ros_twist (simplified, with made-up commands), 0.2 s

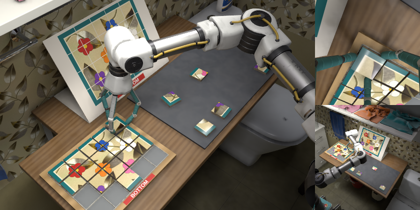R 678 -101 33, 3 17 -98, -99 14 0, 55, tips 0 -31 200, 31 18 199, -30 17 200. Base. Camera 204 388 859, 36 -56 -74, -84 -55 1

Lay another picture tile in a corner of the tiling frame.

twist: {linear: {x: -0.003, y: 0.001, z: 0.000}, angular: {x: 0.00, y: 0.00, z: -0.02}}
gripper: {position: 0.039}
thumb: {thumb_x: 0.000, thumb_y: 0.000, thumb_z: 0.000}
index: {index_x: 0.018, index_y: 0.008, index_z: 0.006}
middle: {middle_x: -0.016, middle_y: 0.003, middle_z: 0.003}
cmd_vel: {linear: {x: 0.000, y: 0.000}, angular: {z: 0.00}}
